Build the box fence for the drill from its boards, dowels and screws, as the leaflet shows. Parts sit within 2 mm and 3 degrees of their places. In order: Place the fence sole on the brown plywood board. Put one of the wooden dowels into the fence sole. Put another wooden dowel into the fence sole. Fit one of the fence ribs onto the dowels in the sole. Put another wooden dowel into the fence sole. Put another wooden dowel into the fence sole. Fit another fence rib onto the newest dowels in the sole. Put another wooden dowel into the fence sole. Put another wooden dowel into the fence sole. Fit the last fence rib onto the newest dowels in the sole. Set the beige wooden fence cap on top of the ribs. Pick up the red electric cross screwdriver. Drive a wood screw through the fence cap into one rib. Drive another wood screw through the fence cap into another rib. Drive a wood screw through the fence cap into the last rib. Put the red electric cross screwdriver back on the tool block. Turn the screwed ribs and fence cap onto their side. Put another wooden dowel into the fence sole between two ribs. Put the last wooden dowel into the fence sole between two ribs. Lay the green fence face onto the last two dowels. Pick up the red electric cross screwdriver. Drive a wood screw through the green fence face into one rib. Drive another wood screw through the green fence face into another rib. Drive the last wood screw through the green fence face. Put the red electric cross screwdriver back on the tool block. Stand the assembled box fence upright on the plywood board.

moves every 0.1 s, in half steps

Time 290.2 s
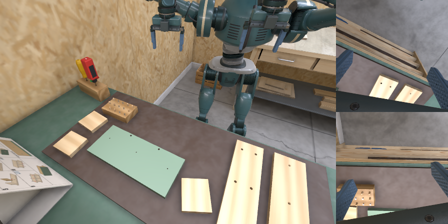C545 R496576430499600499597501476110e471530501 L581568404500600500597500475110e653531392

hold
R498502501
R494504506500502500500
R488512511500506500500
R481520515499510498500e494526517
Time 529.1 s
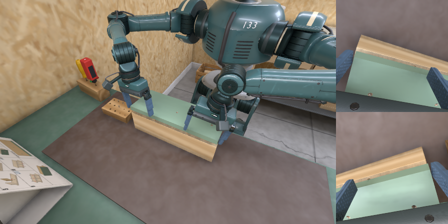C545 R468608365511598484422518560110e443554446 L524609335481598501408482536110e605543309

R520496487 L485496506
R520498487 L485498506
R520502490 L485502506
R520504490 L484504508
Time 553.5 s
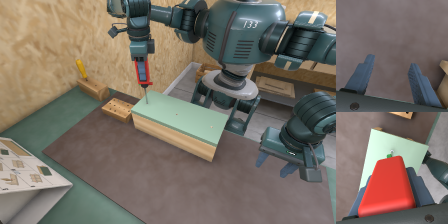C545 R474578380498600500500500600042e445537447 L565609304500600500413500549050e640547315

R496514499
R496500499
R493486502
R476478515
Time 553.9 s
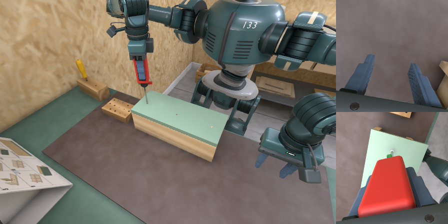C545 R473576380499600500502500600042e445537447 L565609304500600500413500549050e640547315

R452478531
R429488549
R410498560e496516579
R404506565e500518580
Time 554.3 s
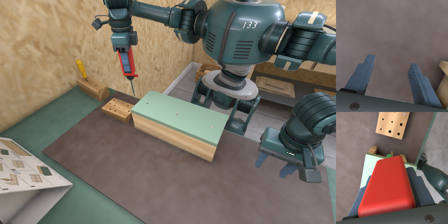C545 R457575391499600500502500600042e444539460 L565609304500600500413500549050e640547315

R407508565e503524577
R421522556e505524561
R437540545
R457554531
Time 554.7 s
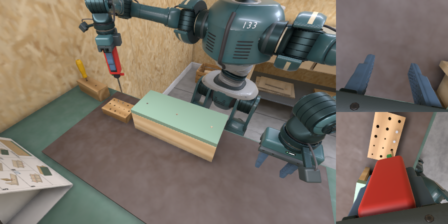C545 R441581402499600500502500600042e445544474 L565609304500600500413500549050e640547315

R474556518
R490546507
R499530502
R500514500
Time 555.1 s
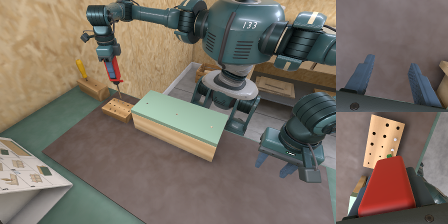C545 R439590404498600500502500600042e445548477 L565609304500600500413500549050e640547315

hold
hold
hold
R503502500
R503504500
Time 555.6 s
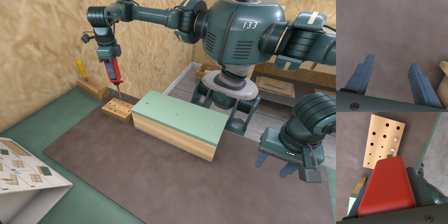C545 R439591404498600500502500600042e445548477 L565609304500600500413500549050e640547315

R502508501
R502512501
R502512501
R500512500
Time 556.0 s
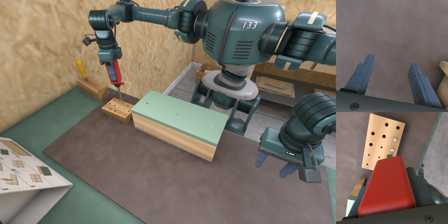C545 R439594404498600500502500600042e445549478 L565609304500600500413500549050e640547315

R500510500
R502510501
R502510501
R500510500
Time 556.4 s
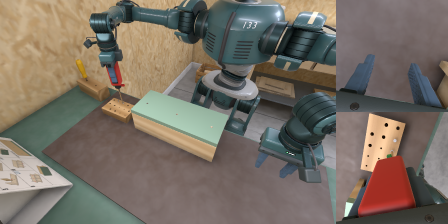C545 R439596404498600500502500600042e445549478 L565609304500600500413500549050e640547315

hold
R500504500
hold
hold
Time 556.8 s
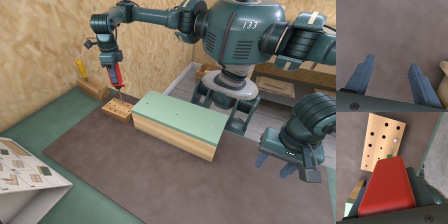C545 R439596404498600500502500600042e445550478 L565609304500600500413500549050e640547315

hold
hold
hold
hold
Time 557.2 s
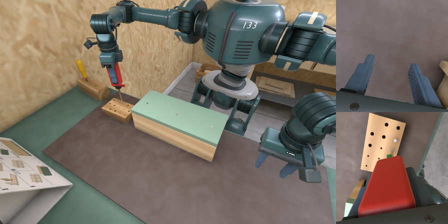C545 R439596404498600500502500600042e445550478 L565609304500600500413500549050e640547315

hold
hold
hold
R500502500
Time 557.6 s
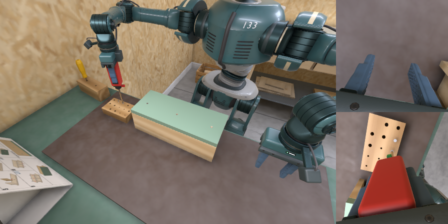C545 R439596404498600500502500600042e445550478 L565609304500600500413500549050e640547315

R500500500
R500494500
R498486499
R498476499
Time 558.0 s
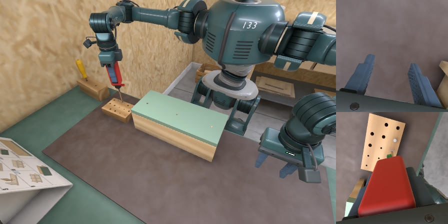C545 R439595404498600500502500600042e445549478 L565609304500600500413500549050e640547315

R500470500
R500464500
R501456498
R501444498
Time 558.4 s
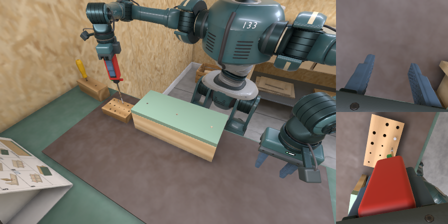C545 R439587404498600500502500600042e445548477 L565609304500600500413500549050e640547315

R501432498
R504418495e500468483
R510412493e501460476
R528418483
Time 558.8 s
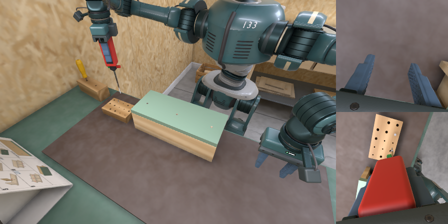C545 R441570403498600500502500600042e445542473 L565609304500600500413500549050e640547315

R545434473e502460464
R563456459e504456458
R579474451e504460451
R592488444e504468441
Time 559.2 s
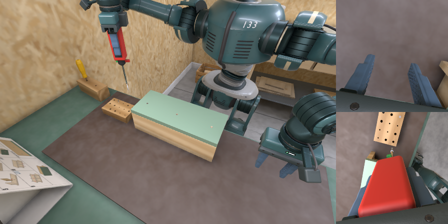C545 R455562394498600500502500600042e446533465 L565609304500600500413500549050e640546315

R598496439e507470430
R599498437e512470424
R601500438500500500500e517470420
R602500437e523468415
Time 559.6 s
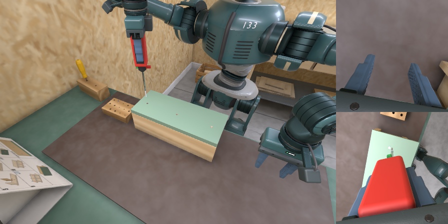C545 R476562380498600501502500600042e448527449 L565609304500600500413500549050e640547315

R602498437
R599498437
R597500440
R587508447
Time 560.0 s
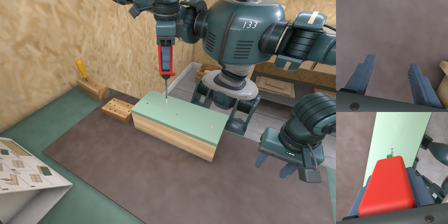C545 R497562367498600501502499600042e456521430 L565609304500600500413500549050e640547315

R569514457
R538510476
R512502491
hold
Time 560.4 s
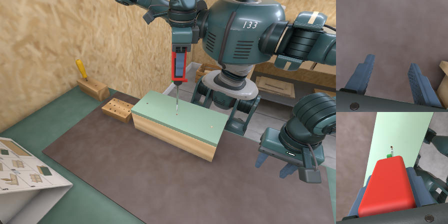C545 R505564363498600500502500600042e461520421 L565609304500600500413500549050e640547315

hold
R500502500
R500506500
R497510500
